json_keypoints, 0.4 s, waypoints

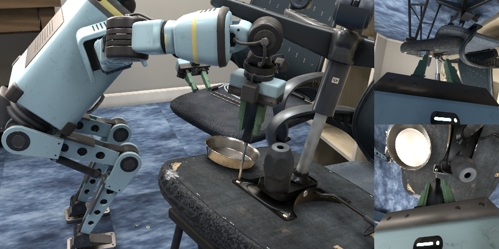R 362 -722 807, -7 4 -100, 66 -75 -7, 26. L 418 -224 708, 4 -87 -49, 100 5 0, 40. Camera -22 -1484 1227, 27 86 -44, 96 -29 1
{"right": {"points": [370.3, -726.6, 926.4, 347.3, -704.9, 808.4, 377.3, -739.1, 805.1]}, "left": {"points": [412.4, -120.2, 767.4, 447.9, -222.8, 708.1, 387.6, -225.8, 707.9]}}

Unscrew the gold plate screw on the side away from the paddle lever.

{"right": {"points": [373.3, -730.0, 899.1, 355.0, -717.2, 780.7, 371.0, -729.1, 778.7]}, "left": {"points": [413.7, -122.7, 766.2, 449.1, -225.2, 706.6, 388.8, -228.2, 706.6]}}
